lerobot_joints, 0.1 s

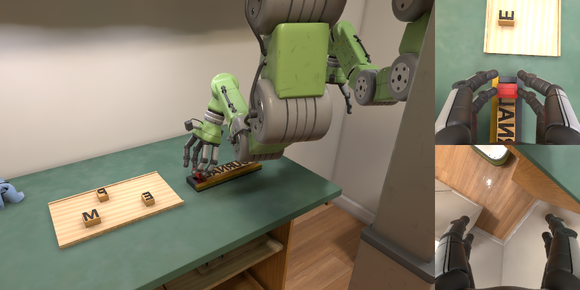R joints 31 -14 70 60 114 155 48, 433 -405 170, 0 1 -100, 82 57 0, 126, tips 18 -74 147, 18 74 147, -18 74 147, -18 -74 147. L joints -22 -8 47 61 102 139 -36, 467 147 68, 0 43 -90, 100 1 0, 32, tips 18 24 146, 18 -24 147, -18 -26 147, -18 25 147. Torso joints 767. Base. Camera -263 550 552, 75 -50 -44, -55 -83 0
{"right_j1.pos": 30.7, "right_j2.pos": -14.4, "right_j3.pos": 69.7, "right_j4.pos": 60.3, "right_j5.pos": 113.9, "right_j6.pos": 155.4, "right_j7.pos": 48.1, "right_grip.pos": 100, "right_thumb_x.pos": 18.4, "right_thumb_y.pos": -73.8, "right_thumb_z.pos": 146.7, "right_index_x.pos": 18.4, "right_index_y.pos": 73.7, "right_index_z.pos": 146.7, "right_middle_x.pos": -18.4, "right_middle_y.pos": 73.7, "right_middle_z.pos": 146.7, "right_ring_x.pos": -18.4, "right_ring_y.pos": -73.7, "right_ring_z.pos": 146.7, "left_j1.pos": -22.2, "left_j2.pos": -8.2, "left_j3.pos": 47.5, "left_j4.pos": 60.7, "left_j5.pos": 102.2, "left_j6.pos": 139.0, "left_j7.pos": -36.4, "left_grip.pos": 25, "left_thumb_x.pos": 18.4, "left_thumb_y.pos": 23.8, "left_thumb_z.pos": 146.2, "left_index_x.pos": 18.4, "left_index_y.pos": -24.0, "left_index_z.pos": 146.7, "left_middle_x.pos": -18.4, "left_middle_y.pos": -25.9, "left_middle_z.pos": 147.0, "left_ring_x.pos": -18.4, "left_ring_y.pos": 25.3, "left_ring_z.pos": 147.1, "t1.pos": 766.7, "forward.pos": 0.0, "left.pos": 0.0, "turn_left.pos": 0.0}

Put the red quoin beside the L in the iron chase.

{"right_j1.pos": 30.7, "right_j2.pos": -14.4, "right_j3.pos": 69.7, "right_j4.pos": 60.3, "right_j5.pos": 113.9, "right_j6.pos": 155.4, "right_j7.pos": 48.1, "right_grip.pos": 100, "right_thumb_x.pos": 18.4, "right_thumb_y.pos": -73.8, "right_thumb_z.pos": 146.7, "right_index_x.pos": 18.4, "right_index_y.pos": 73.6, "right_index_z.pos": 146.7, "right_middle_x.pos": -18.4, "right_middle_y.pos": 73.6, "right_middle_z.pos": 146.7, "right_ring_x.pos": -18.4, "right_ring_y.pos": -73.6, "right_ring_z.pos": 146.7, "left_j1.pos": -22.0, "left_j2.pos": -8.2, "left_j3.pos": 47.5, "left_j4.pos": 60.7, "left_j5.pos": 102.2, "left_j6.pos": 138.9, "left_j7.pos": -36.5, "left_grip.pos": 26, "left_thumb_x.pos": 18.4, "left_thumb_y.pos": 23.9, "left_thumb_z.pos": 146.3, "left_index_x.pos": 18.4, "left_index_y.pos": -24.3, "left_index_z.pos": 146.8, "left_middle_x.pos": -18.4, "left_middle_y.pos": -12.1, "left_middle_z.pos": 143.3, "left_ring_x.pos": -18.4, "left_ring_y.pos": 10.8, "left_ring_z.pos": 143.1, "t1.pos": 766.7, "forward.pos": 0.0, "left.pos": 0.0, "turn_left.pos": 0.0}
